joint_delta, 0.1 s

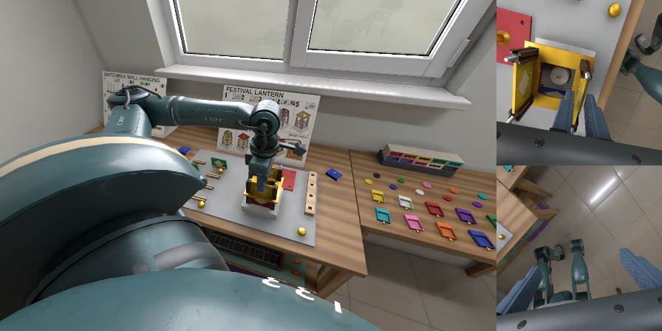R joints 144 48 -113 110 -52 97 -123, 361 -208 382, 0 0 -100, 0 -100 0, 110. L joints 77 75 -79 129 -94 90 -6, 344 295 145, 1 -1 -100, -86 -51 0, 16. Torso joints 334. Base. Head 48 42. Camera 85 63 529, 49 56 -67, 75 -66 0

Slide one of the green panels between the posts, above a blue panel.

R500500500500500500500500 L509500508501512512501500 B500500500
